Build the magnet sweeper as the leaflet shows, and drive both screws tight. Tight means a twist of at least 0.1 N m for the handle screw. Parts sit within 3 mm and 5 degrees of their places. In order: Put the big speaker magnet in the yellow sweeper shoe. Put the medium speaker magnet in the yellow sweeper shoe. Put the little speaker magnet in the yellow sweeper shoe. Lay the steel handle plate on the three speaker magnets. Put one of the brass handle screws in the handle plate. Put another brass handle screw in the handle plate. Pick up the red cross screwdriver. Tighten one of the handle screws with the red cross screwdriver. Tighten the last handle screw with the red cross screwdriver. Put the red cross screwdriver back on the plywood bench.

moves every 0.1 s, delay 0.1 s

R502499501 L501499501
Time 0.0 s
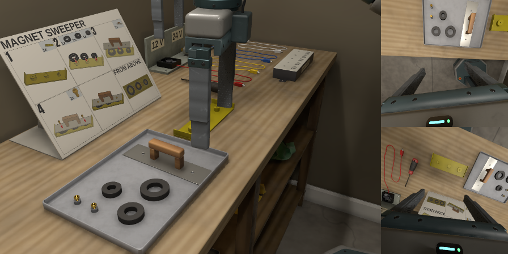C529 R485561486500600500468500405128e559506527 L508569372500600500532500595128e562487307

R503499504
R505499510
R509499524
R515499542
R520499557
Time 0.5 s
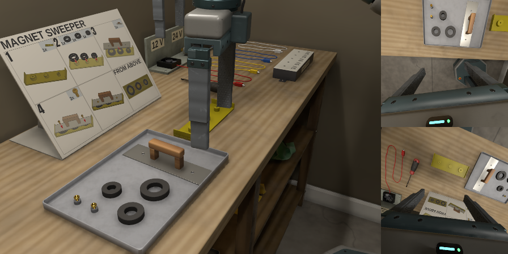C529 R486561489500600500468500405128e560506529 L508569372500600500532500595128e562487307

R524499567
R526499571
R526499572e531503548 L502499500
R526499572e533503545
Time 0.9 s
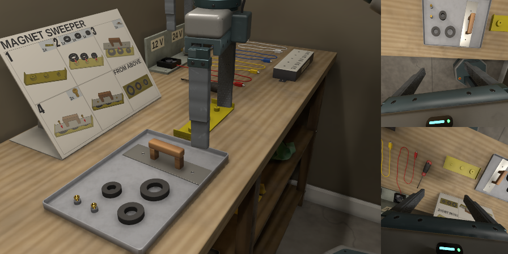C529 R493561508500600500468500405128e569507546 L508569372500600500532500595128e562487307

R526499572e532504541
R525499571e532506538
R524499570
R522499562
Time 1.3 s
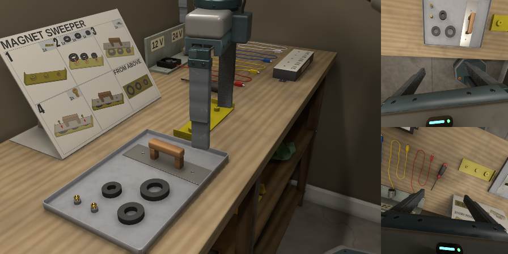C529 R501560532500600500468500405128e580508560 L508569372500600500532500595128e562487307

R519499551
R514499536
R509499522
R505499511
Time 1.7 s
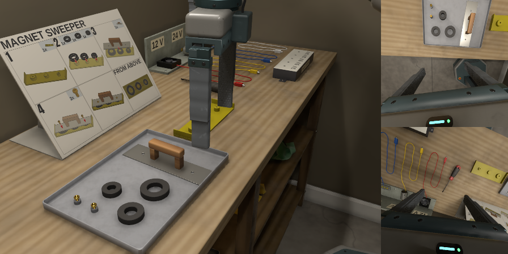C529 R507560550500600500468500405128e588510569 L508569372500600500532500595128e562487307

R503500505
hold
hold
hold
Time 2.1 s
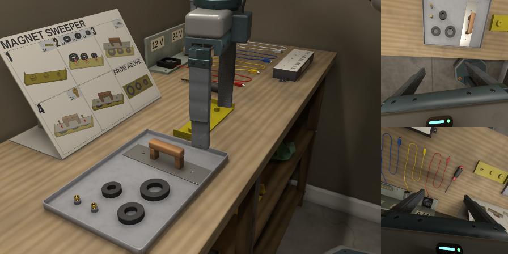C529 R507561552500600500468500405128e589510570 L508569372500600500532500595128e562487307

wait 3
R502498500
hold
R503498500
hold
hold
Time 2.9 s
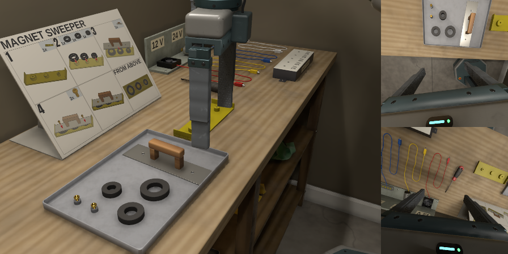C529 R508560553500600500468500405128e590510570 L508569372500600500532500595128e562487307

R501499500
R501499500
hold
L501499499
L501498497
L501497495
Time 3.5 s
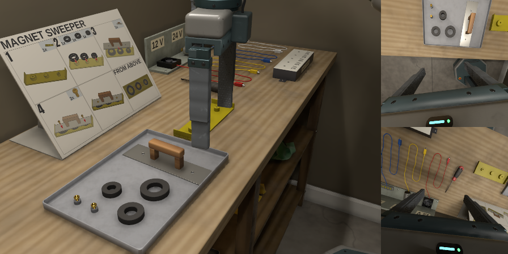C529 R508560553500600500468500405128e590510570 L508569372500600500532500595128e562487307

L501497493501500501500
L501497492e506502494
L501497490502499501500e507502493
L500496488502499501500e509502492
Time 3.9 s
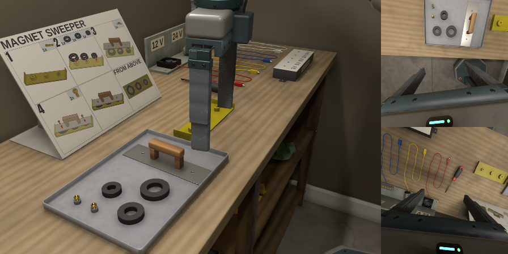C529 R508560552500600500468500405128e590510570 L508568369500600501532499595128e563488305

L500496486502499501500e509505490
L501496484503499502500e511507488
L501496482e512508487
L501496481503500502500e513509486
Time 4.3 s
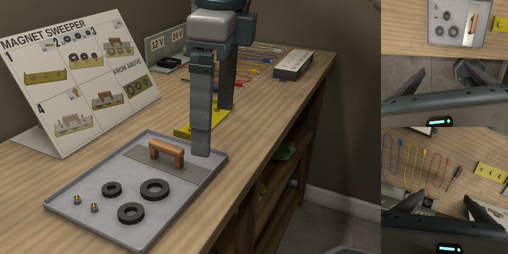C529 R508560553500600500468500405128e590510570 L508567365498600504530497595128e567490301

L502497480504500501500e514511485
L502498480504500501500e514513484
L502499480505500501500e514515483
L502500480505501502500e515516483
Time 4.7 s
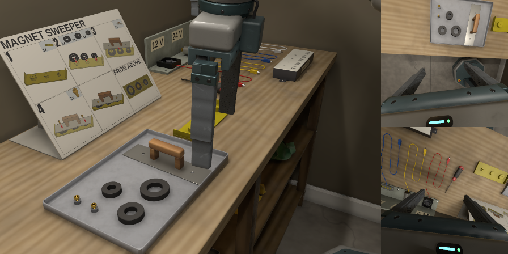C529 R508560552500600500468500405128e590510570 L508566358497600509530493595128e572494295

L503502481505501502500e515518483
L504503481505501502500e514521483
L504505483506502501500e512524483
L503506484507503501500e512525483
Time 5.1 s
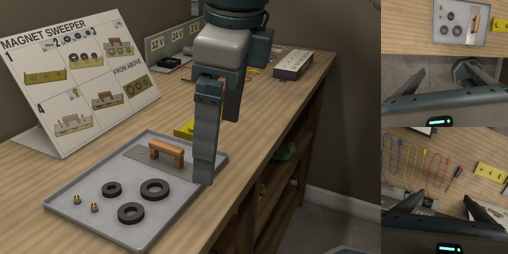C529 R508560552500600500468500405128e589510570 L509568351495599516532486594128e579502287

L503508486507504501500e510527484
L503509488507504502500e509529485
L503510491507505502500e507531486
L502511494508506502500
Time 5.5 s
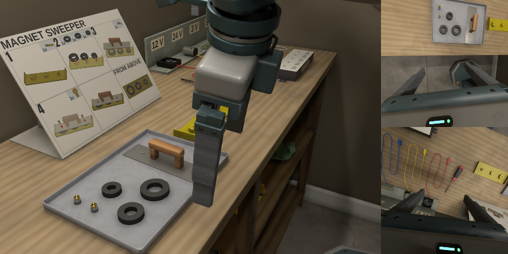C529 R508560552500600500468500405128e589510570 L509570347494597524536480591128e582510283

L501512498508507502500
L501513501508508502500e498537490
L500514505508509502500e495537492
L499514509508510502500e490541494
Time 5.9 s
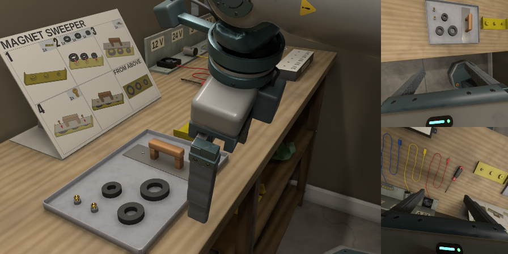C529 R508560552500600500468500405128e589510570 L509574346494594534543472586128e584521278

L498514512508512503500e488541496
L497513516508513503500e483541499
L496512520507514504500e479539502
L495511524507514504500e476538503
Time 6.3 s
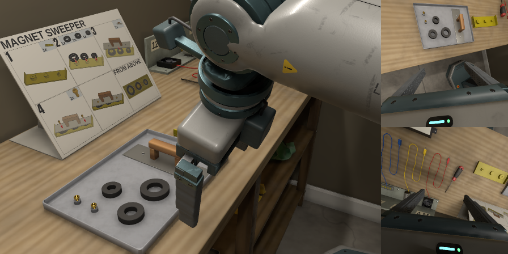C529 R508560552500600500468500405128e589510570 L508579350497590543555466576128e582533277

L494510528506515504500
L494507530506516505500
L494506533505517505500e469529511
Re498499499 L493504534505518506500e468524514
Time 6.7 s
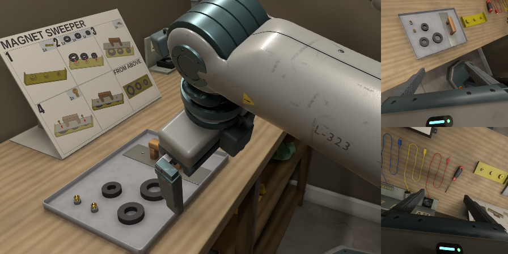C529 R508560552500600500468500405128e589510570 L505583359500587550569464563128e574544278

L493502535504518506500e465521516
Re499501498 L493500535503519506500e465516518
L494500535502519507500e465510519
L494499534500519507500e465506520
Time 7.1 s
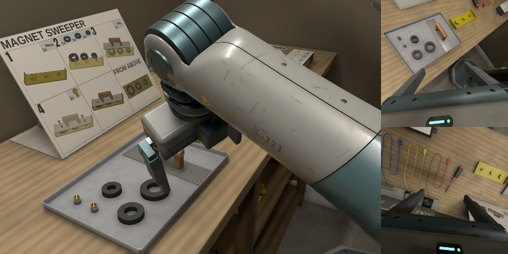C529 R508560552500600500468500405128e590510570 L503584370506585553583466545128e564551283

L495499533499519508500e466501521
L495499530498520508500e466497522
L496500527497520508500e468493522
L496500524496520508500e470490521
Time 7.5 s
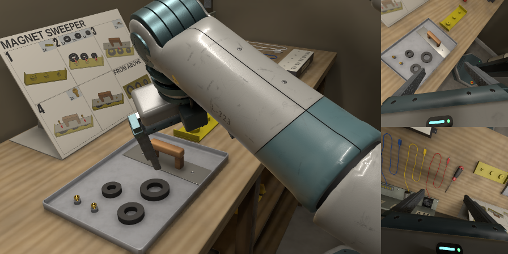C529 R508560552500600500468500405128e590510570 L501584380510586550593474526128e554552289

L496500522495519508500e472488521
Re497501499 L495499520494519508500e474485522
Re498501499 L495498517494518508500e476482521
L495498514493517508500e477480522
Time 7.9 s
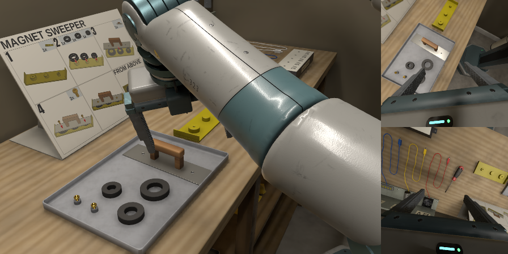C529 R508560552500600500468500405128e590510570 L499584387513589543598483505128e545548296

L495496511492517508500e480478520
L495495509492516508500e482478519
L494494507492515507500e484475519
L494494506492514507500e486475518
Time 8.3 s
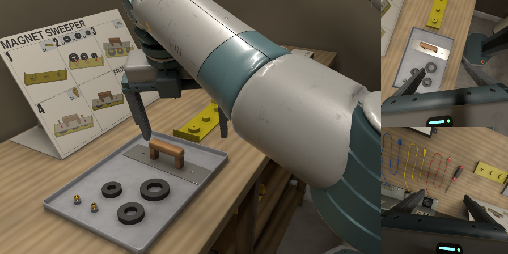C529 R508560552500600500468500405128e590510570 L497584391512594533599491487128e539541302

L494493504492514507500e487476518
L494492502492513507500e489475517
L494492500492512506500e491474516
L494491498492511506500e493474515
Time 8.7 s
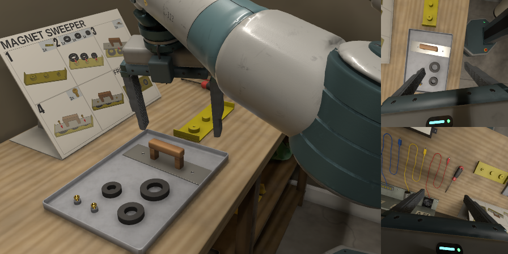C529 R508560552500600500468500405128e590510570 L494582392510597522596497473128e535533307

L495491497492510505500e494476514
L495490496492509505500e495476514
L495491496492508505500e496479512
L495491495493507504500e497480511
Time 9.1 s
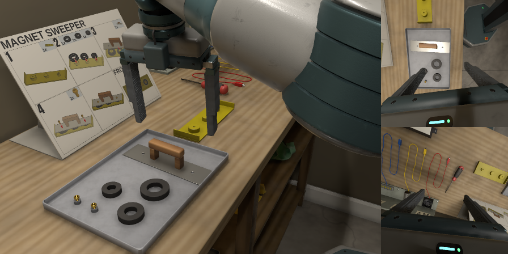C529 R508560553500600500468500405128e590510570 L492579391506599513593499462128e533525311

L495491495494507504500e498482510
L496491495494506503500e498483510
L497492495495505503500e499486508
L497492496495504503500e499487508
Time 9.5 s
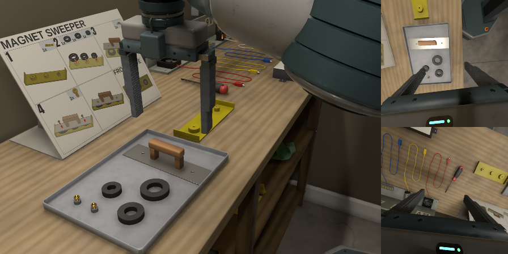C529 R508560553500600500468500405128e590510570 L490577390503600505589500455128e533519313

L498494496496503502500e499489507
L499494497497503502500e499491506
L499496497498502501500e499494504
hold
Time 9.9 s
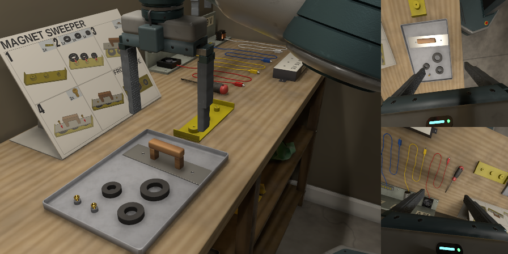C529 R508560553500600500468500405128e590510570 L489575388501600501588500452128e533515315

L500498499
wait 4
L502499500
L503498500
hold
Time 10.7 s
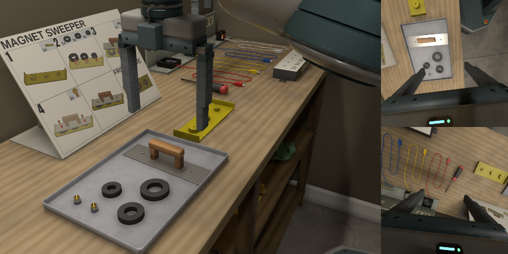C529 R508560553500600500468500405128e590510570 L489575388500600500587500451128e534514315

hold
hold
L499505503500500500460
L496513505500500500460
L489532511499500500460
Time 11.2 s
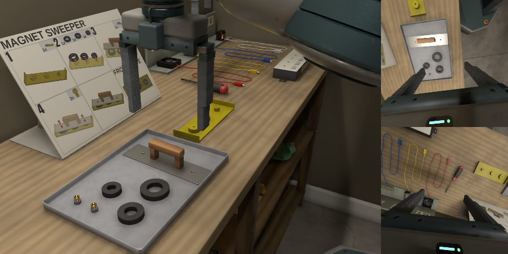C529 R508560553500600500468500405128e590510570 L489575388500600500587500451119e534514315

L483551515499500501482e481518517
L481565516e479522519
L483570514e480525518
L489564510e484525513
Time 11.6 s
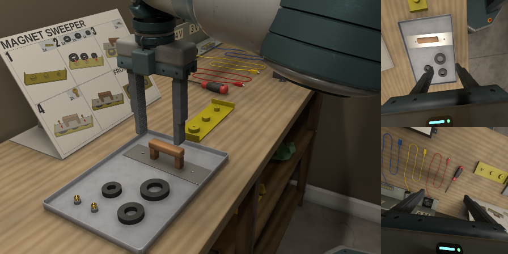C529 R508560553500600500468500405128e590510570 L484589392500600499587499451071e529519320

L494553506e488521510
L498535503e493516505
L500520501
L501509501
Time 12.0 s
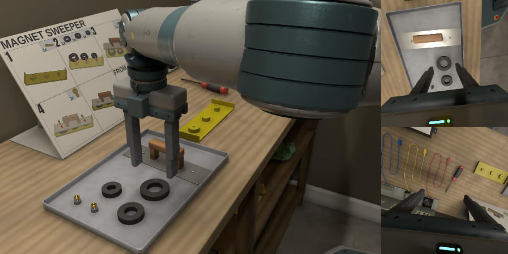C529 R508560553500600500468500405128e590510570 L481607395500600499587499451071e525526323

hold
hold
L501499500
hold
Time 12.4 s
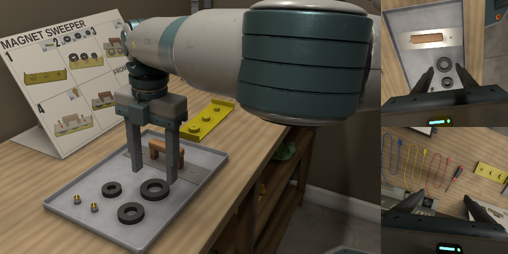C529 R508560553500600500468500405128e590510570 L481610395500600500587500451071e524527323

hold
L500504500
L500511500
L500520500
L500524500
L501521500
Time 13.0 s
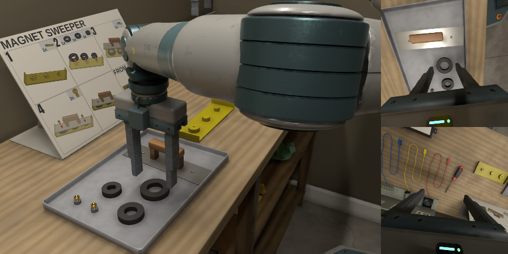C529 R508560553500600500468500405128e590510570 L481613395500600500587500451071e524528323

L501514500
hold
hold
hold
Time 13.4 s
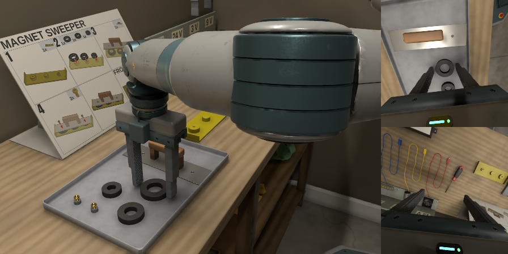C529 R508560552500600500468500405128e590510570 L481619395500600500587500451071e523531323

L501500500
hold
hold
hold
L501499500500500500460
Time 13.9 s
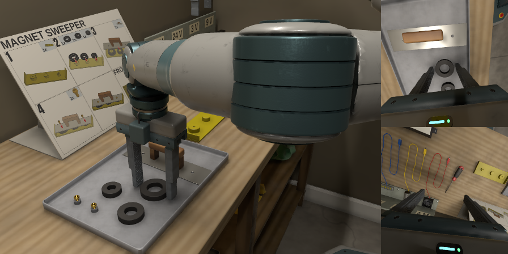C529 R508560553500600500468500405128e590510570 L481619395500600500587500451071e523531323

L501499500500500500460
L501499500500500500460
L501498500500500500490
L501497500500500500490
L501492500500500500490
